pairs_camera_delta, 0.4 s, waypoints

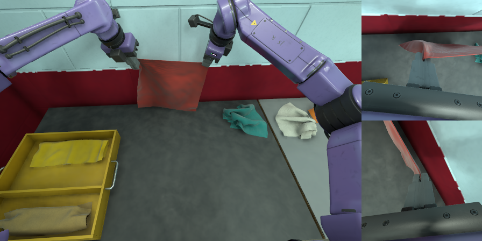R 94 -210 603, -15 24 96, 28 -92 28, 2. L -163 -200 597, 21 27 94, 97 5 -23, 2. Base. Head -3 52. Camera 642, 0 -62 -78

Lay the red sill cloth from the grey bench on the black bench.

R: position x=+6 y=+155 z=-4 rotation rx=-4.7 ry=+1.7 rz=-1.5 grip=+2 | L: position x=+6 y=+156 z=-5 rotation rx=-4.5 ry=-2.2 rz=+1.6 grip=+1 | base forward=+0 left=+0 turn_left=+0.0 | head pan=-0.1 tilt=+0.0
